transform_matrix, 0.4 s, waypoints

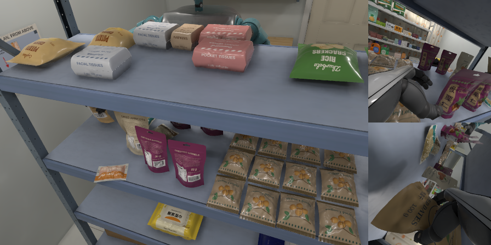R 544 -305 1243, 91 -29 -30, 31 95 1, 71, tips 15 4 124, 21 89 126, 4 90 125. L 438 264 1212, -1 -88 -47, -100 1 0, 56, tips 15 -11 124, 22 -82 125, 4 -82 125. Base. Camera 1222 414 1814, -72 -33 -61, -36 93 -8
right matrix: -0.281 0.310 0.908 0.544 0.104 0.951 -0.292 -0.305 -0.954 0.012 -0.300 1.243; gripper: 0.071; thumb: 0.015 0.004 0.124; index: 0.021 0.089 0.126; middle: 0.004 0.090 0.125
left matrix: -0.004 -1.000 -0.007 0.438 -0.471 0.008 -0.882 0.264 0.882 -0.001 -0.471 1.212; gripper: 0.056; thumb: 0.015 -0.011 0.124; index: 0.022 -0.082 0.125; middle: 0.004 -0.082 0.125
base: 0.000 0.000 0.000

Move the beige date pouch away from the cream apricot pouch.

right matrix: -0.087 0.171 0.982 0.519 0.025 0.985 -0.169 -0.318 -0.996 0.010 -0.090 1.220; gripper: 0.068; thumb: 0.015 0.006 0.124; index: 0.021 0.087 0.126; middle: 0.004 0.089 0.125
left matrix: 0.002 -1.000 -0.009 0.438 -0.463 0.008 -0.886 0.264 0.886 0.006 -0.463 1.212
base: 0.000 0.001 0.000
